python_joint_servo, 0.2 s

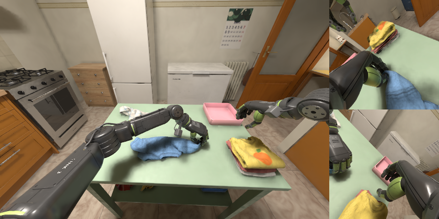R joints 73 81 -55 117 77 -63 24, 477 -336 985, 18 3 -98, 96 23 18, 35, tips 15 22 124, 21 72 125, 4 72 126, -12 72 122, -28 74 110. L joints 74 3 -78 67 102 -56 -44, 475 -169 836, -2 -18 -98, 11 98 -18, 3, tips 14 -40 123, 21 -59 126, 5 -58 126, -13 -62 122, -29 -61 110. Torso joints 322. Base. Camera 110 -1 1307, 81 2 -58, 2 -100 0
right.servo_j([1.277, 1.407, -0.967, 2.043, 1.339, -1.108, 0.422])
right.gripper.move(0.035)
right.move_thumb(0.015, 0.022, 0.124)
right.move_index(0.021, 0.072, 0.125)
right.move_middle(0.004, 0.072, 0.126)
right.move_ring(-0.012, 0.072, 0.122)
right.move_little(-0.028, 0.074, 0.110)
left.servo_j([1.296, 0.053, -1.358, 1.165, 1.775, -0.982, -0.764])
left.gripper.move(0.003)
left.move_thumb(0.014, -0.040, 0.123)
left.move_index(0.021, -0.059, 0.126)
left.move_middle(0.005, -0.058, 0.126)
left.move_ring(-0.013, -0.062, 0.122)
left.move_little(-0.029, -0.061, 0.110)
torso.move(0.322)
base.move(0.000, 0.000, 0.000)

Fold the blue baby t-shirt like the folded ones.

left.servo_j([1.297, 0.037, -1.357, 1.149, 1.772, -0.982, -0.764])
left.gripper.move(0.038)
left.move_thumb(0.015, -0.020, 0.124)
left.move_index(0.021, -0.073, 0.125)
left.move_middle(0.003, -0.072, 0.124)
left.move_ring(-0.013, -0.071, 0.122)
left.move_little(-0.028, -0.072, 0.110)
